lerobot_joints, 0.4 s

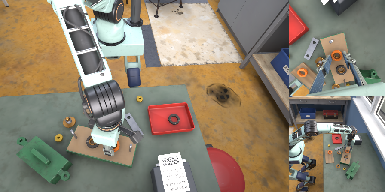R joints 28 43 44 80 -31 69 -52, 600 -13 64, 1 0 -100, 94 -34 1, 46. Torso joints 238. Base. Camera 798 14 660, -53 15 -84, 13 99 9
{"j1.pos": 28.4, "j2.pos": 43.0, "j3.pos": 44.2, "j4.pos": 79.9, "j5.pos": -30.7, "j6.pos": 69.1, "j7.pos": -51.6, "grip.pos": 33, "t1.pos": 238.2, "forward.pos": 0.0, "left.pos": 0.0, "turn_left.pos": 0.0}

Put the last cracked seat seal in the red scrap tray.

{"j1.pos": 28.4, "j2.pos": 43.3, "j3.pos": 43.9, "j4.pos": 80.3, "j5.pos": -30.9, "j6.pos": 68.3, "j7.pos": -51.5, "grip.pos": 33, "t1.pos": 238.2, "forward.pos": -0.1, "left.pos": 0.0, "turn_left.pos": 0.0}
